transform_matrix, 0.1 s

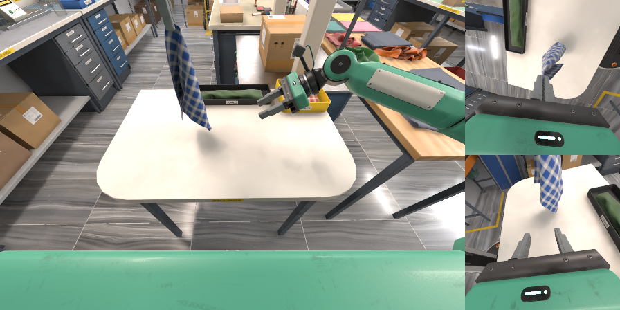R 559 -92 167, 0 82 -57, 100 0 0, 51. L 606 142 367, 21 0 -98, -98 0 -21, 2. Base. Head 0 52. Camera 130 -1 489, 61 0 -79, 0 -100 0
right matrix: -0.001 1.000 0.004 0.559 0.569 -0.003 0.822 -0.092 0.822 0.003 -0.569 0.167; gripper: 0.051
left matrix: -0.001 -0.977 0.213 0.606 -1.000 0.002 0.003 0.142 -0.003 -0.213 -0.977 0.367; gripper: 0.002
base: 0.000 0.000 0.000
head: -0.001 0.908

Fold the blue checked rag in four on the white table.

right matrix: -0.001 1.000 0.004 0.559 0.570 -0.003 0.822 -0.092 0.822 0.003 -0.570 0.167
left matrix: -0.001 -0.977 0.212 0.606 -1.000 0.001 0.003 0.142 -0.003 -0.212 -0.977 0.367; gripper: 0.000
